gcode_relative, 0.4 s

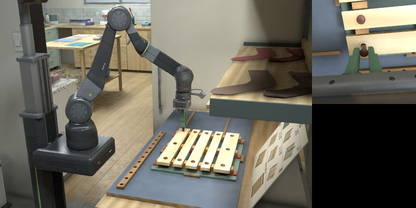R 507 134 91, 0 0 -100, -1 -100 0, 15. Base. Camera 858 -1387 685, -29 91 -30, 96 30 -2

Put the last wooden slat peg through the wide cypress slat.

G91 G1 X-0.4 Y1.2 Z-6.6 A0.0 B0.0 C0.0 S0.0
